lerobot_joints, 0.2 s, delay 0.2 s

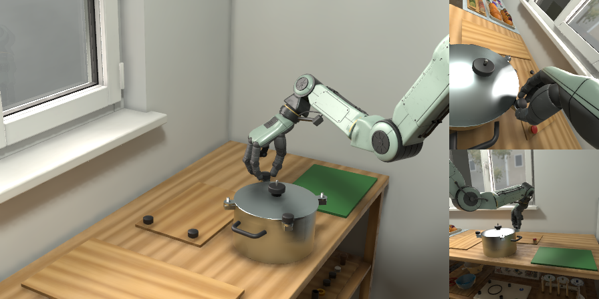R joints 13 26 75 36 -91 -72, 661 -6 939, 0 0 -100, 46 89 0, 25, tips 19 34 149, 31 78 151, 8 79 150, -13 48 79. Torso joints 770. Base. Camera -448 1210 1662, 67 -64 -37, -68 -73 2
{"j1.pos": 12.9, "j2.pos": 26.3, "j3.pos": 75.3, "j4.pos": 35.7, "j5.pos": -90.8, "j6.pos": -71.7, "grip.pos": 22, "thumb_x.pos": 19.4, "thumb_y.pos": 33.9, "thumb_z.pos": 148.9, "index_x.pos": 31.1, "index_y.pos": 78.0, "index_z.pos": 150.7, "middle_x.pos": 8.0, "middle_y.pos": 78.6, "middle_z.pos": 150.3, "ring_x.pos": -13.3, "ring_y.pos": 48.4, "ring_z.pos": 79.4, "t1.pos": 770.0, "forward.pos": 0.0, "left.pos": 0.0, "turn_left.pos": 0.0}

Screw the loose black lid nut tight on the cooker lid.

{"j1.pos": 12.0, "j2.pos": 21.0, "j3.pos": 83.7, "j4.pos": 31.1, "j5.pos": -84.2, "j6.pos": -56.1, "grip.pos": 8, "thumb_x.pos": 19.8, "thumb_y.pos": 39.0, "thumb_z.pos": 148.1, "index_x.pos": 30.3, "index_y.pos": 72.6, "index_z.pos": 149.8, "middle_x.pos": 8.0, "middle_y.pos": 74.6, "middle_z.pos": 149.4, "ring_x.pos": -13.4, "ring_y.pos": 48.9, "ring_z.pos": 79.6, "t1.pos": 769.9, "forward.pos": 0.1, "left.pos": 0.0, "turn_left.pos": 0.0}
